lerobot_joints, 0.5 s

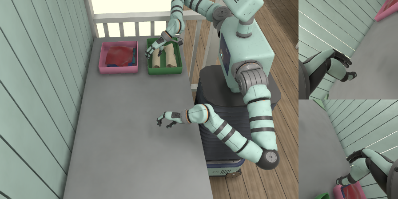R joints 80 73 -70 139 62 -75 87, 451 -128 208, 27 0 -96, 84 50 24, 60, tips 12 3 105, 18 75 106, 3 75 105. L joints -5 66 9 141 56 -65 49, 417 311 166, 37 0 -93, -89 26 -36, 24, tips 13 -21 104, 17 -58 105, 4 -57 105. Torso joints 238. Base. Camera 483 920 1067, 0 -65 -76, -100 2 -2
{"right_j1.pos": 79.9, "right_j2.pos": 73.1, "right_j3.pos": -69.7, "right_j4.pos": 139.0, "right_j5.pos": 61.6, "right_j6.pos": -75.3, "right_j7.pos": 86.8, "right_grip.pos": 75, "right_thumb_x.pos": 12.4, "right_thumb_y.pos": 2.5, "right_thumb_z.pos": 104.6, "right_index_x.pos": 18.0, "right_index_y.pos": 75.1, "right_index_z.pos": 105.5, "right_middle_x.pos": 3.4, "right_middle_y.pos": 75.4, "right_middle_z.pos": 105.1, "left_j1.pos": -5.1, "left_j2.pos": 65.6, "left_j3.pos": 8.7, "left_j4.pos": 141.2, "left_j5.pos": 56.0, "left_j6.pos": -65.3, "left_j7.pos": 49.3, "left_grip.pos": 30, "left_thumb_x.pos": 12.8, "left_thumb_y.pos": -21.0, "left_thumb_z.pos": 104.2, "left_index_x.pos": 17.5, "left_index_y.pos": -57.8, "left_index_z.pos": 105.3, "left_middle_x.pos": 3.6, "left_middle_y.pos": -57.4, "left_middle_z.pos": 105.1, "t1.pos": 238.1, "forward.pos": 0.0, "left.pos": 0.0, "turn_left.pos": 0.0}

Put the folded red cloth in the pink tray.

{"done": true}
